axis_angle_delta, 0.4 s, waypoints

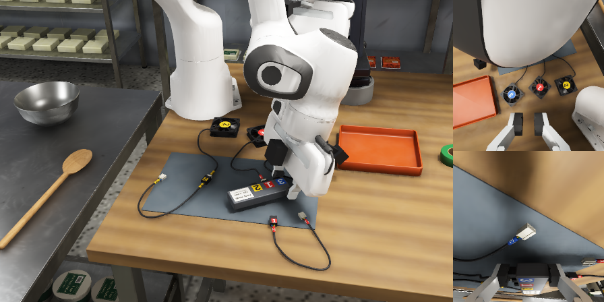R 384 -160 23, 13 -28 -95, 91 42 0, 46. L 171 -152 187, 51 -22 -83, -40 -92 0, 14. Camera 1152 -169 614, -82 -11 -56, -10 99 -4

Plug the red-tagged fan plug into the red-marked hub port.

right position: 0.0 0.0 -0.5; rotation: 0.33 -0.94 0.12 0.4; gripper: 6.1
left position: 0.0 0.0 0.0; rotation: 0.77 0.57 0.28 0.1
